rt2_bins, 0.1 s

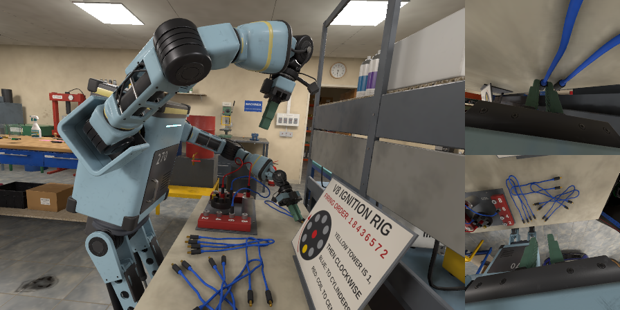R 456 -223 442, -31 -4 -95, 14 -99 0, 21. L 661 138 22, 38 -59 -71, 84 54 1, 13. Base. Camera 417 -860 455, -7 98 -16, 100 8 5

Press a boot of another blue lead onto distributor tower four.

0 128 128 128 128 128 128 206 125 128 143 126 128 128 255 128 128 128
